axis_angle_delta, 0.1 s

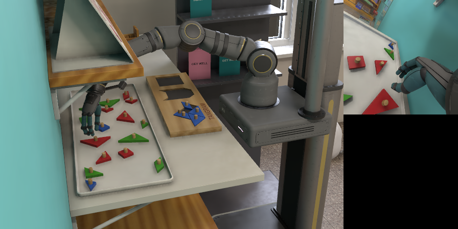R 664 76 75, 1 4 -100, 62 79 3, 23, tips 13 22 104, 20 57 105, 6 57 105. Base. Camera 749 1346 736, -23 -87 -44, -96 27 -3

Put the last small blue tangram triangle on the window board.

position: 3.3 1.1 -0.4; rotation: -0.05 -0.16 -0.99 6.6; gripper: 2.3; thumb: 0.0 0.0 0.0; index: 0.0 0.1 0.0; middle: 0.0 0.0 0.0
base: 0.0 0.0 0.0
